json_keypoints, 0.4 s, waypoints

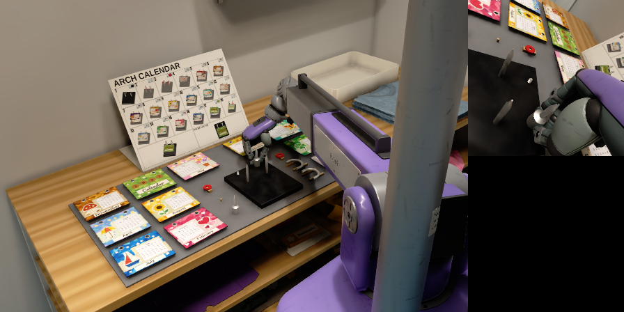R 699 -249 42, -7 6 -100, 55 84 1, 2, tips 15 37 121, 24 62 123, 5 46 120, -8 29 64, -17 31 56. Base. Camera -244 536 785, 69 -51 -51, -63 -78 -6
{"arm": {"points": [706.9, -255.5, 161.5, 692.7, -258.3, 41.8, 705.0, -239.5, 42.0], "thumb": [15.0, 36.6, 121.3], "index": [23.7, 61.6, 122.6], "middle": [5.2, 46.4, 120.0], "ring": [-7.7, 28.7, 64.1], "little": [-17.0, 30.6, 56.2]}, "base": [0.0, 0.0, 0.000]}

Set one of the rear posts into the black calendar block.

{"arm": {"points": [706.5, -255.2, 161.2, 691.2, -259.7, 41.5, 705.8, -237.4, 41.8], "thumb": [14.9, 34.4, 121.6], "index": [23.9, 64.2, 122.9], "middle": [5.1, 48.9, 120.0], "ring": [-7.9, 28.6, 63.8], "little": [-16.5, 30.5, 57.5]}, "base": [-0.2, 0.1, 0.000]}
